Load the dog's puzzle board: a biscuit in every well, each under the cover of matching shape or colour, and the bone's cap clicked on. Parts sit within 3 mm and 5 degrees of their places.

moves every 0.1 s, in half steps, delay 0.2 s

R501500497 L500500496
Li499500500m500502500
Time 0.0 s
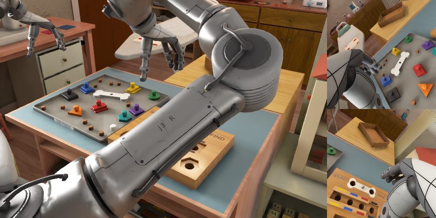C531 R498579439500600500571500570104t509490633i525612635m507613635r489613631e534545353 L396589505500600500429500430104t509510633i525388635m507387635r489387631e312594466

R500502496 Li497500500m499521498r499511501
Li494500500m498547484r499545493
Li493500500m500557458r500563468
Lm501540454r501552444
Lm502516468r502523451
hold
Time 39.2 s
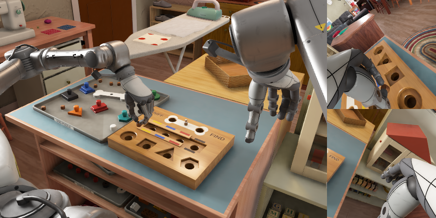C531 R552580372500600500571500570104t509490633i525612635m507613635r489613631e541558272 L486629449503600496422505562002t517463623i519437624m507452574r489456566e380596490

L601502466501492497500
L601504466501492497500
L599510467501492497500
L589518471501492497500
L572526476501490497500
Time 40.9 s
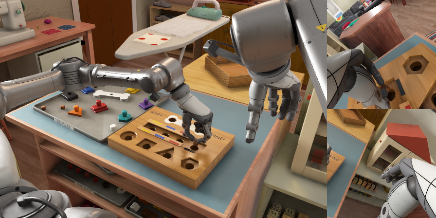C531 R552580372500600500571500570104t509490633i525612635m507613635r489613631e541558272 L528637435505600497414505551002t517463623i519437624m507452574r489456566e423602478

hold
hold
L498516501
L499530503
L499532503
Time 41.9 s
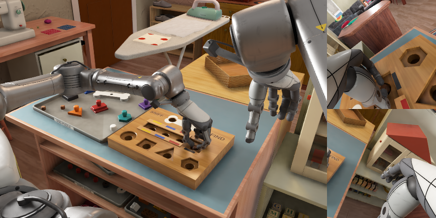C531 R552580372500600500571500570104t509490633i525612635m507613635r489613631e541558272 L529643436504600497414505551002t517463623i519437624m507452574r489456566e422605478

L497502499
hold
Lt501497499i500502499m500500499
Lt500499500i500501500m500500499
L497500499t500501500i500499500m500500501
L497496499m500500501
L497492499t500502500i500498500
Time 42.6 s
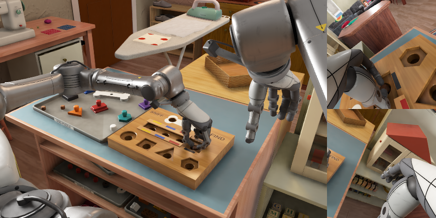C531 R552580372500600500571500570104t509490633i525612635m507613635r489613631e541558272 L528643436505600497414505551002t518462623i519437624m507452574r489456566e422605478

L498482501t499504500i499495500m500500502r500501502
L497470502t499507500i499493500m500501504r500501504
L492454507500498500500t499509500i499491500m500501504
L485444518500494500500i499493499m500500503r500500503
L465454546500486500500
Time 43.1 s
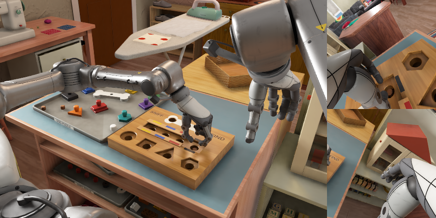C531 R552580372500600500571500570104t509490633i525612635m507613635r489613631e541558272 L528638436505600497414505551011t517468623i518430624m507453578r489457569e422603478

L445472572500480500500
L438486588500478500500
L437494590500478500500
L436498589500480500500
L438500588500480500500e426486520
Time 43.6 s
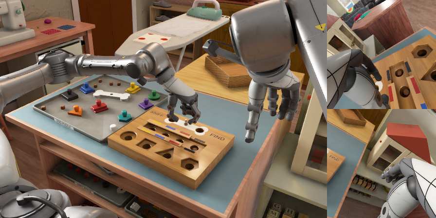C531 R552580372500600500571500570104t509490633i525612635m507613635r489613631e541558272 L517629453505600498407506537019t516473623i517425623m507453580r489457571e410598484

L436502589500478500500
L436502589501478502500
L436500589501478502500
L437502590500478500500
L438502588500478500500
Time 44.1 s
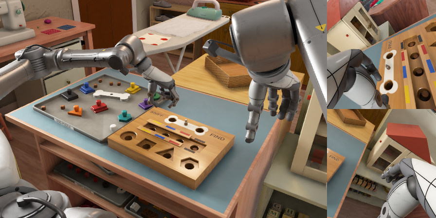C531 R552580372500600500571500570104t509490633i525612635m507613635r489613631e541559272 L499629480506600500401506515019t516473623i517425623m507453580r489457571e384595490

L436502589500478500500
L438500588500478500500
L438502588501478502500e452482498
L436502589501478502500
L437500590500478500500
